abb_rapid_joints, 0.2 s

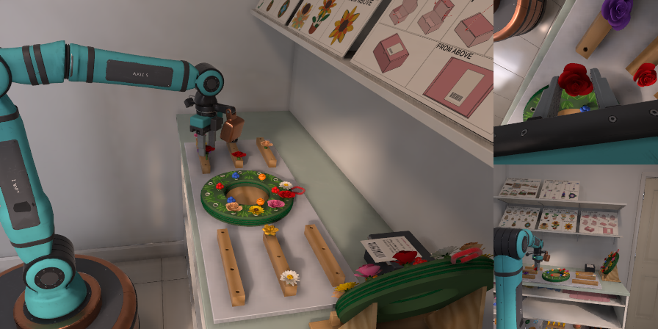R joints -23 -9 110 0 79 53, 524 199 950, 0 0 -100, 50 86 0, 42. Base. Camera 630 -953 1499, 2 89 -46, 100 0 4
MoveAbsJ [-23.1,-8.7,109.5,0.2,79.0,53.3], vmax, fine, tool0;
g_MoveTo 41.8;
Set_base [0.0,0.0,0.0];

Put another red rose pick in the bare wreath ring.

MoveAbsJ [-16.6,-9.4,109.6,-0.1,79.8,46.8], vmax, fine, tool0;
g_MoveTo 36.0;
